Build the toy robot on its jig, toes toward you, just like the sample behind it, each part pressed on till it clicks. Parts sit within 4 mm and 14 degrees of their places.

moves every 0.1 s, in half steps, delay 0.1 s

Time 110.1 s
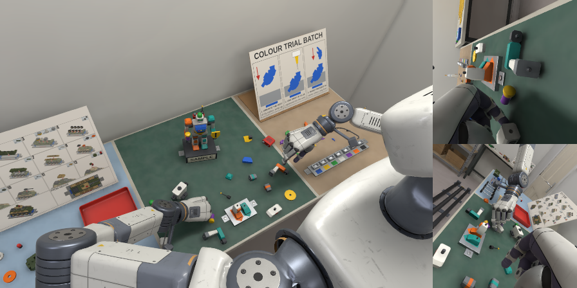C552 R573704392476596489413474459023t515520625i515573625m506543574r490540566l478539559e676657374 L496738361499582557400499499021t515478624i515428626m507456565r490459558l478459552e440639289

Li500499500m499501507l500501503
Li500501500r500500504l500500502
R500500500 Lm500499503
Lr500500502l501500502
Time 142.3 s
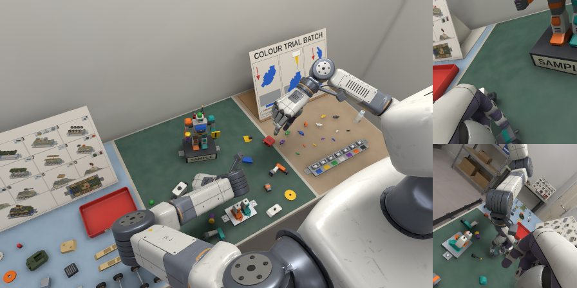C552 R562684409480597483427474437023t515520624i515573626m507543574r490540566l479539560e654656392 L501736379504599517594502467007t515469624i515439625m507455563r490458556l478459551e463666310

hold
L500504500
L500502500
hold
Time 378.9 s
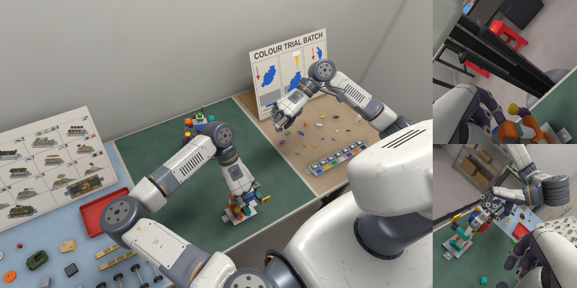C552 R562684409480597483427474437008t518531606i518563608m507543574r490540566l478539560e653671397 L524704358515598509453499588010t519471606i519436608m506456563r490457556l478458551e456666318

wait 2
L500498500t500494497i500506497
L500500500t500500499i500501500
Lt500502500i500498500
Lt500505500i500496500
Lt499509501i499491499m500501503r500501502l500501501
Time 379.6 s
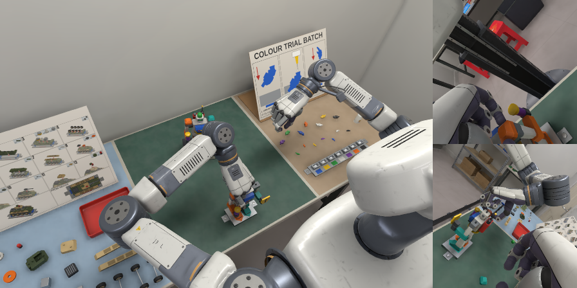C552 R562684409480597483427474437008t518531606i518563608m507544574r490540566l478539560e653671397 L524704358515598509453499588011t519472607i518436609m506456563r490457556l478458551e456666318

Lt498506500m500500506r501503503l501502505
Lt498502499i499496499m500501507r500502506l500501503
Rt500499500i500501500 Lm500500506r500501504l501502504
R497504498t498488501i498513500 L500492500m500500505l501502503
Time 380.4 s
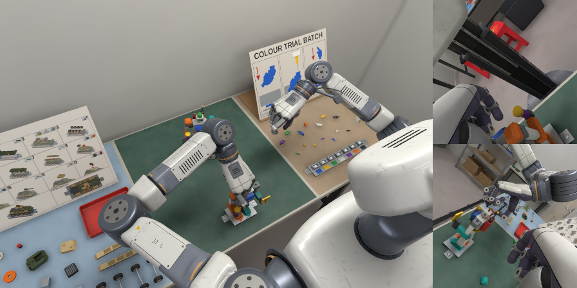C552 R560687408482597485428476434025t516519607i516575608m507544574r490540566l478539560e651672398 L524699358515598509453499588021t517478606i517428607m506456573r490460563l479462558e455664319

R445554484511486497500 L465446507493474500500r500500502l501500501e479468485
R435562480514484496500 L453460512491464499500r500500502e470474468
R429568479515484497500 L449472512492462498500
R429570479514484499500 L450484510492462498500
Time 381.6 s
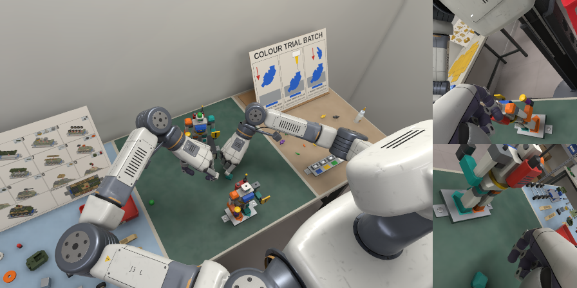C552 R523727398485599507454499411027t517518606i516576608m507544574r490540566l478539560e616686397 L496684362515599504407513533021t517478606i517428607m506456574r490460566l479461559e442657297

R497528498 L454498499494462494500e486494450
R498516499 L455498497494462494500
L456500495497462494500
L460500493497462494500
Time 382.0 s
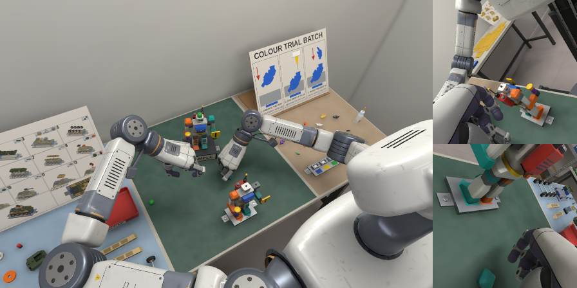C552 R522733398484598508455500411027t517518606i516576608m507544574r490540566l478539560e615689396 L486684361519598504402519505021t517478606i517428607m506456574r490460566l479461559e439655287

L464500490495462492500
L469498489498464492500
L477500488498466492500
L485500491499476495500
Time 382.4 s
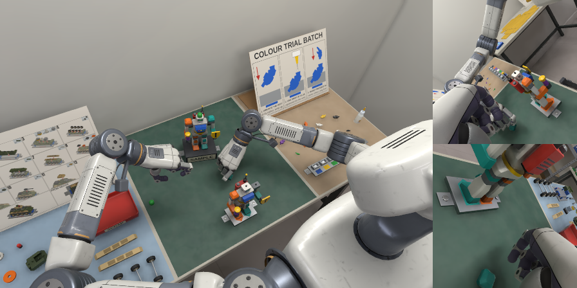C552 R522733398484598508455500411027t517518606i516576608m507544574r490540566l478539560e615689396 L478684360523597507406524477021t517478606i517428607m506456574r490460566l479461559e437655275

L493500496
L497500501500498500500
R502502501
Ri500498499
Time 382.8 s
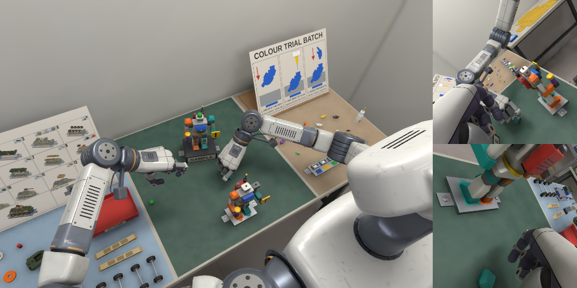C552 R522733398484598508455500411027t517518606i516576608m507544574r490540566l478539560e615689396 L476684358524597509409526467021t517478606i517428607m506456574r490460566l479461559e437654270

R500516500t500505500i501495500
R500538500i501495500
R500546500
R501538503
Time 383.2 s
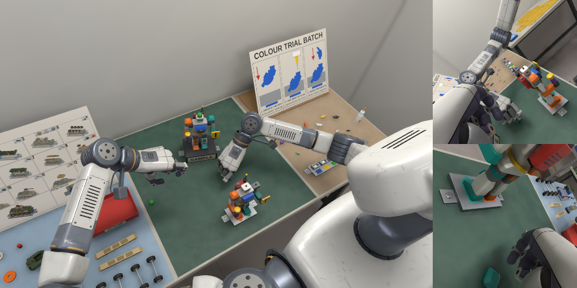C552 R522737398484598508455500411022t516521606i517572608m507544574r490540566l478539560e615690395 L476684358524597509409526467021t517478606i517428607m506456574r490460566l479461559e437654270

R502524501t500498500i500498499
R500512500t500502499i500495498m500500498r500500498l501500498
R498504499t500498500i500498500m499500500r500501500l501500500
Rt500504499i500496499m500500498r500500499l500500499
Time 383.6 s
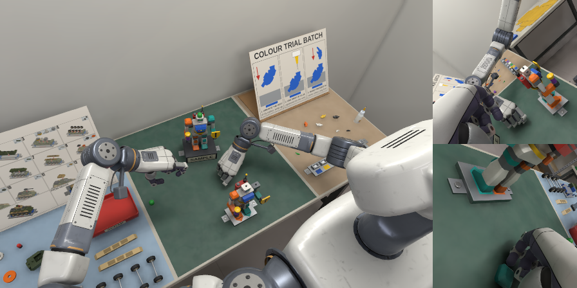C552 R523742398484598508455500411020t517522606i517570607m507544574r490540566l478539560e614692393 L476684359524597509409526467021t517478606i517428607m506456574r490460566l479461559e437654270

Rt500500501i499504502m500500501r500500501l500500501
hold
Rt500500501i499503502
R500502500t501505500i500497501
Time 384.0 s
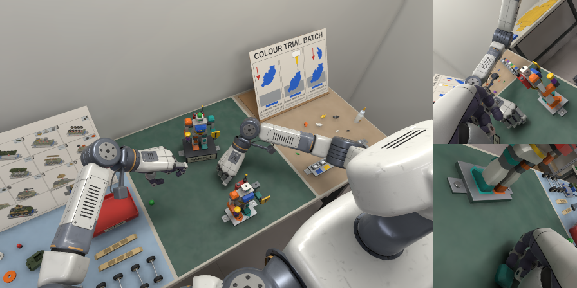C552 R522743398484598508455500411017t516524607i517568607m506543574r490540566l479539559e614692393 L476684359524597509409526467021t517478606i517428607m506456574r490460566l479461559e437654270

L500500500
Rt501505500i501496501
Ri500495501
Rt500502500
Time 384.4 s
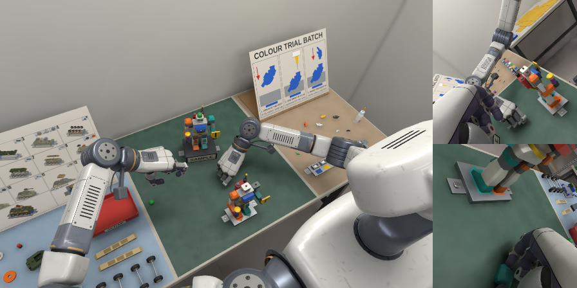C552 R522742397484598508455500411012t517528607i517566607m506544574r490540566l479539560e614692393 L476684358524597509409526467021t517478606i517428607m506456574r490460566l479461559e437654270

Rt500500499i500498499
Rt500505497i501494497m500500497r500500498l500500498
Rt501509495i502490495r500500497
Rt501510496m500500497l501500497
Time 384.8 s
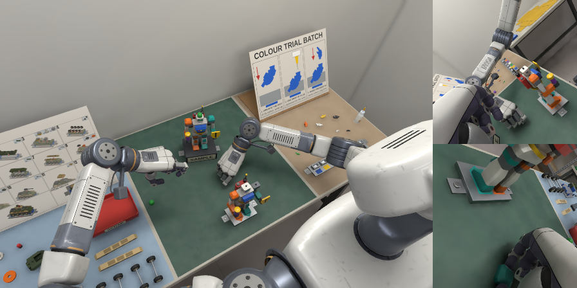C552 R522743398484598508455500411010t517529606i518564607m506544573r490540565l479539559e614692393 L476684358524597509409526467021t517478606i517428607m506456574r490460566l479461559e437654270

Rt501511496i502489496m500500497r500500497
Rm500500497r500500497l501501498
Ri502488495m500500497l500500498
Rt501511495m500500497r500500497l500500498
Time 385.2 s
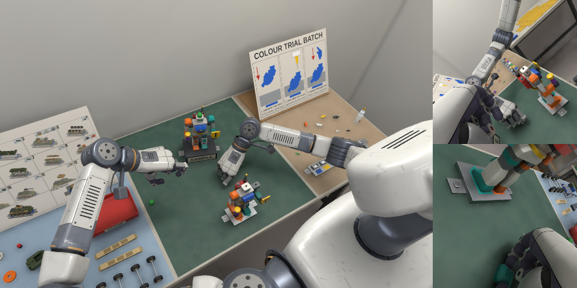C552 R522742398484598508455500411010t518529606i518564607m506544569r490540561l479540556e614692393 L476683358524597509409526467021t517478606i517428607m506456574r490460566l479461559e437654270

R501496503
R501482503m500500497r500501497l500501498
R500462500t501510496i502490496m500500497l500501498
R501444498500496500500t500506497i501494497r500501498l500501498
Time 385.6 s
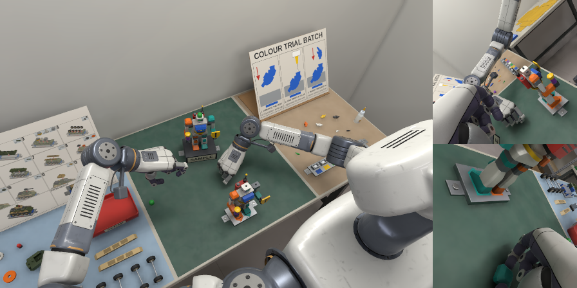C552 R522740398484598508455500411010t518529607i518564608m507544565r490540558l479540553e614691393 L476684359524597509409526467021t517478606i517428607m506456574r490460566l479461559e437654270

R503432495500486500500t500505498i501495498m500501498l500501498
R506422490500474500500r499501499
R507420483500466500500i501494498m500501499
R509426480498462499500r500502499
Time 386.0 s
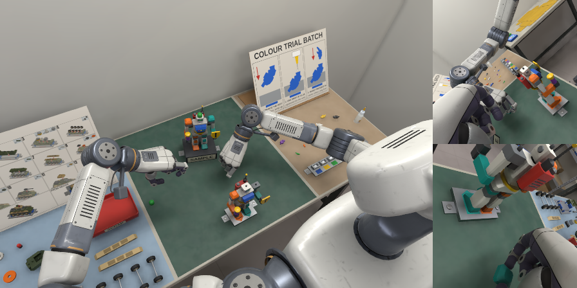C552 R523725396483598506468500405010t518529607i518564608m507545563r490541556l478542551e614686397 L476683359524597509409526467021t517478606i517428607m506456574r490460566l479461559e437654270

R512432479499462497500t500507497i501493497
R513436478499462497500t500508497i501492496e478464517
R513438475500460500500t500509496i502491495
R514442473500460500500t500510496i502489495e480468514
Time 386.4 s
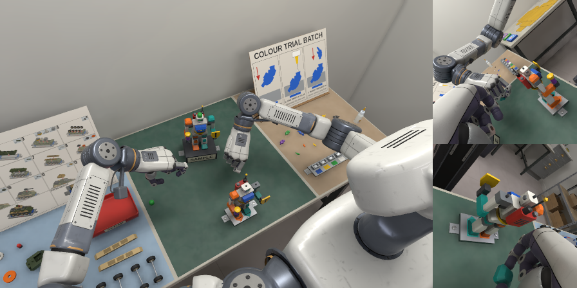C552 R526710391483598501496501400010t518529607i518564608m507545563r490543556l478542551e609679401 L476683359524597509409526467021t517478606i517428607m506456574r490460566l479461559e437654270

R517446471498462499500t500511495i502488494e486456520
R518448469498462499500t501511495e492440525
R519450467498462499500e492434525
R520452463498462499500e488436521
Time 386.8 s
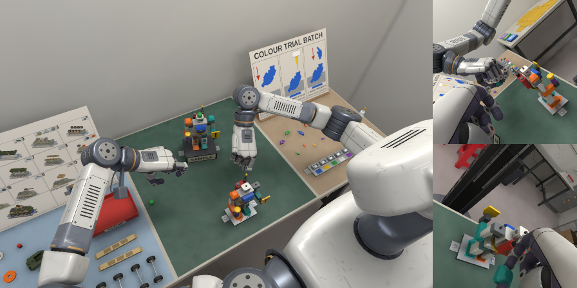C552 R530698385483598496525501403010t518529607i518564608m507545563r490543556l478542551e606670405 L476684359524597509409526467021t517478606i517428607m506456574r490460566l479461559e437654270

R526456452500464500500e497442517
R532462442500466500500t500510495i502490495r499500500e497452512
R534486439498476499500t500511495i502489495e507466509
R530520446i502488494e514492504
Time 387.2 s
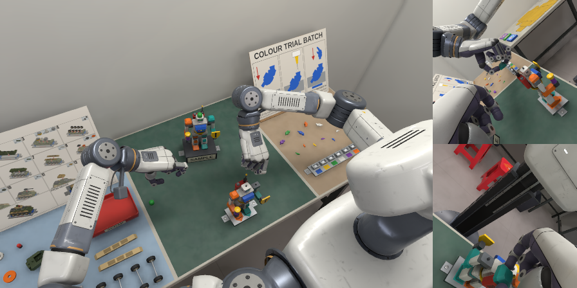C552 R536690374484598492549501413010t518529607i518564608m507545563r490543556l478542551e605657409 L476684359524597509409526467021t517478606i517428607m506456574r490460566l479461559e437654270

R522544462498498499500e517516499
R511552481t500510496i502490495
R504544493t500506497i501493497
R501534498t500505498i501495498
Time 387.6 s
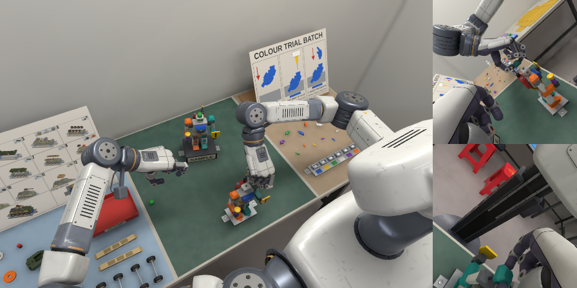C552 R540699367485598491551500414010t518529607i518564608m507545563r490543556l478542551e608659409 L476683359524597509409526467021t517478606i517428607m506456574r490460566l479461559e437654270

R500518500
R500508500
R500502500i501494497
hold
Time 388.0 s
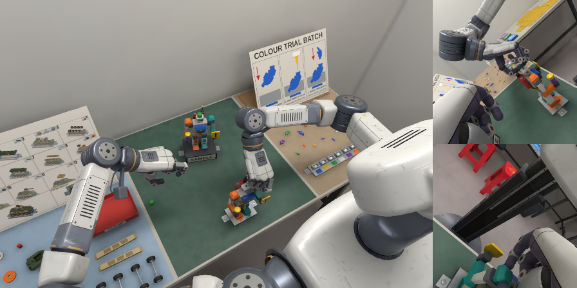C552 R540702366485598491551500414010t518529607i518564608m507545563r490543556l478542551e609661408 L476684359524597509409526467021t517478606i517428607m506456574r490460566l479461559e437654270

hold
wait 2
R499498502
hold
hold
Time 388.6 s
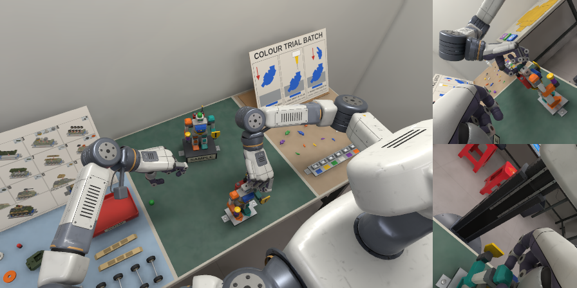C552 R540702367485598491551500414010t518529607i518564608m507545563r490543556l478542551e609661408 L476684359524597509409526467021t517478606i517428607m506456574r490460566l479461559e437654270

hold
R501502498501500498500
R501502498504498498500
R501504498
R500504500501500498500
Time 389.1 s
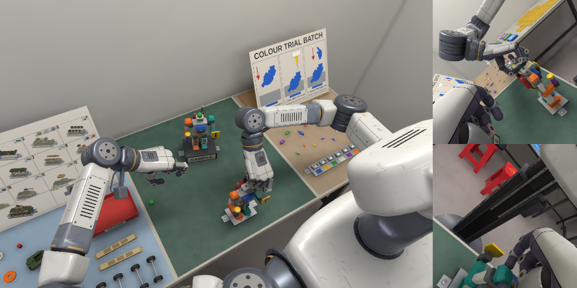C552 R540702367486599492551501414010t518529607i518564608m507545563r490543556l478542551e608661408 L476684359524597509409526467021t517478606i517428607m506456574r490460566l479461559e437654270

R500506500
R500506500
R500506500
R500506500
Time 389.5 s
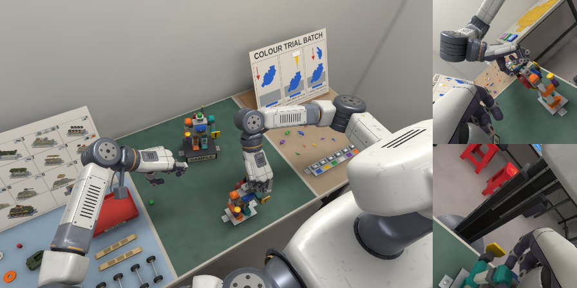C552 R540703367487599493551500414010t518529607i518564608m507545563r490543556l478542551e608661408 L476684359524597509409526467021t517478606i517428607m506456574r490460566l479461559e437654270

hold
hold
hold
R500504500
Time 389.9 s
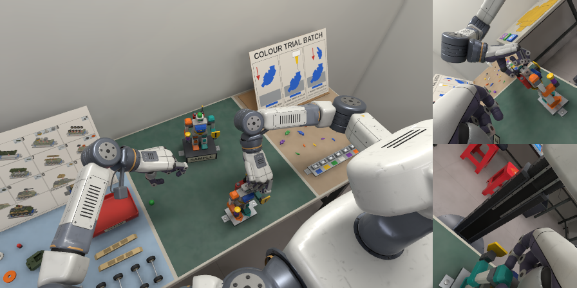C552 R540704367487599493551500414010t518529607i518564608m507545563r490543556l478542551e608662408 L476684359524597509409526467021t517478606i517428607m506456574r490460566l479461559e437654270

R500508500
R500510500
R500510500t500506498i501492497
Rt500507497i501491496
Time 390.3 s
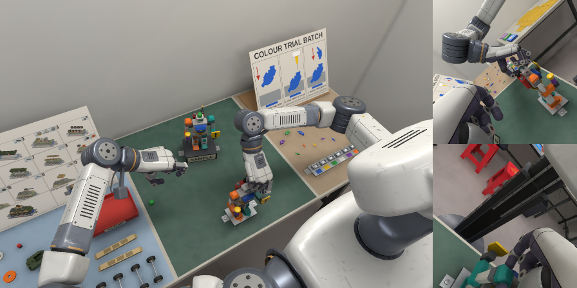C552 R540705367486599493551501414011t518529607i518564607m507545563r490543556l478542551e608662408 L476683358524597509409526467021t517478606i517428607m506456574r490460566l479461559e437654270

Rt500509497i502490496
R500502500t500510496i502489495
R500498500t500511496i502488495
R500494500
R500492500t501509496i502490495
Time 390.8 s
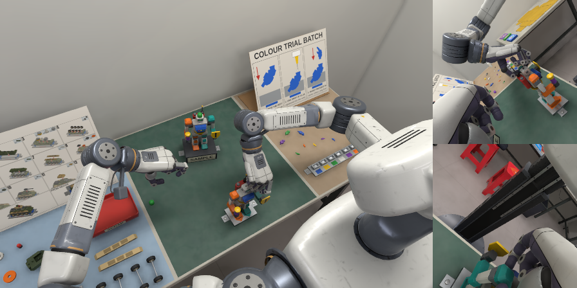C552 R540705367487599493551501414010t517529607i518564607m507545563r490543556l478542551e608662408 L476684358524597509409526467021t517478606i517428607m506456574r490460566l479461559e437654270

Rt500506497i501493496
Rt501507497i502492496
Rt501508496i502491495
Rt501510496i502490495
Rt500508497i501492496
Rt500503499i500497499
